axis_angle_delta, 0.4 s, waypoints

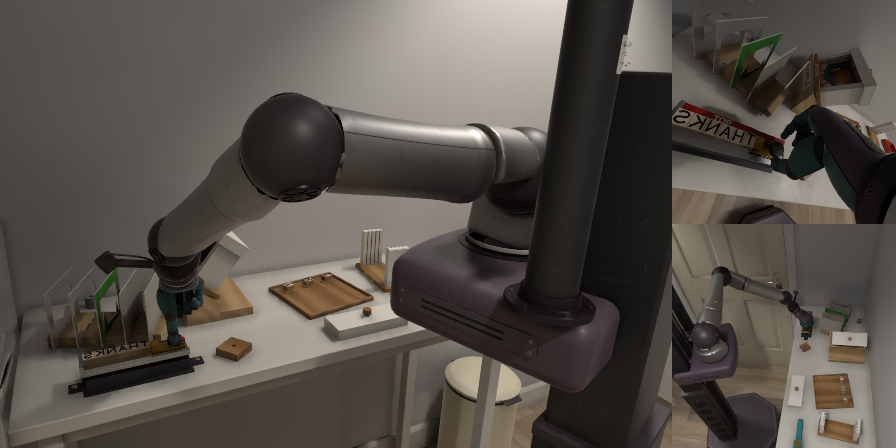R 536 277 75, -1 1 -100, 88 -48 -1, 19, tips 15 23 125, 15 70 125, 6 43 74, -10 40 66, -22 39 60. Base. Camera -237 653 533, 67 -68 -29, -70 -71 4

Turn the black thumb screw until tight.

position: 0.0 -0.1 -0.1; rotation: -0.01 -0.02 1.00 34.6; gripper: 1.9; thumb: 0.0 0.0 0.0; index: 0.0 0.0 0.0; middle: 0.0 0.0 0.0; ring: 0.0 0.0 0.0; little: 0.0 0.0 0.0
base: 0.0 0.0 0.0
